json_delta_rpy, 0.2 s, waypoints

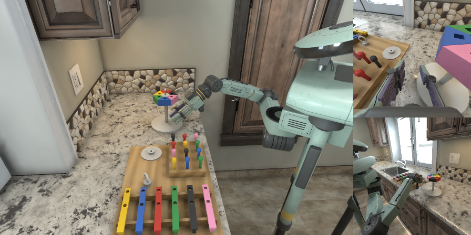R 676 102 107, 45 70 -55, 84 -54 0, 36. Base. Camera 146 832 654, 49 -70 -52, -82 -57 -2

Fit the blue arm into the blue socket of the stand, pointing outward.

{"arm": {"position": {"x": -25.7, "y": 40.5, "z": 17.0}, "rotation": {"roll": -4.8, "pitch": 3.6, "yaw": 7.4}}, "base": {"forward": -0.4, "left": 0.5, "turn_left": 0.0}}
